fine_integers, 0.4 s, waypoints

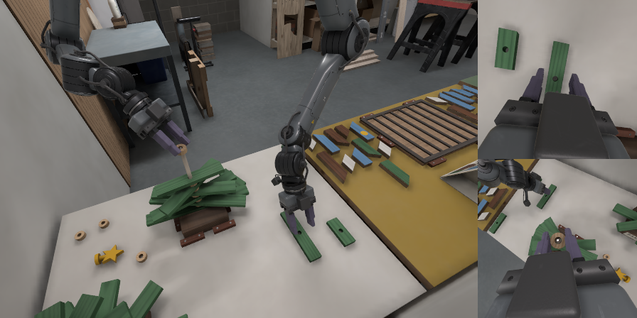R 259 34 331, 10 68 -72, 99 -14 0, 30. L 247 383 66, 38 33 -87, 65 -76 0, 52. Base. Camera 610 333 696, -66 -26 -70, -31 95 -6
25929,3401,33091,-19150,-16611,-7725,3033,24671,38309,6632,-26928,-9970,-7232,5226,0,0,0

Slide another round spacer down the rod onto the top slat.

25946,3435,28973,-19151,-16609,-7723,0,24714,38370,4819,-26109,-9579,-8820,5226,-19,7,-1
